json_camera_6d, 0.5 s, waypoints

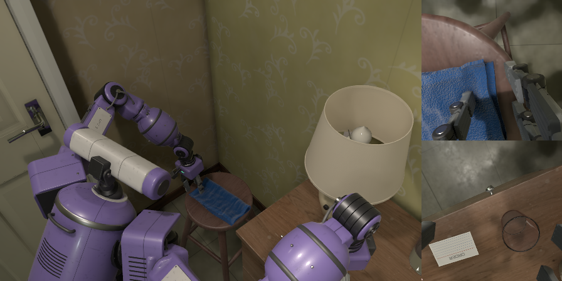R 278 307 971, 2 67 74, -2 -74 67, 128. L -62 199 1820, 18 70 69, -71 -39 58, 46. Camera 1947, -7 -67 -74
{"right": {"position": [0.278, 0.307, 0.971], "rotation": [-0.999, 0.033, 0.001, -0.023, -0.742, 0.670], "gripper": 0.128}, "left": {"position": [-0.062, 0.199, 1.820], "rotation": [-0.677, 0.596, -0.431, -0.713, -0.388, 0.584], "gripper": 0.046}}

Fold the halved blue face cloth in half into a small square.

{"right": {"position": [0.278, 0.308, 0.972], "rotation": [-0.999, 0.032, 0.001, -0.023, -0.741, 0.671], "gripper": 0.128}, "left": {"position": [-0.062, 0.203, 1.823], "rotation": [-0.676, 0.602, -0.425, -0.712, -0.384, 0.588], "gripper": 0.037}}
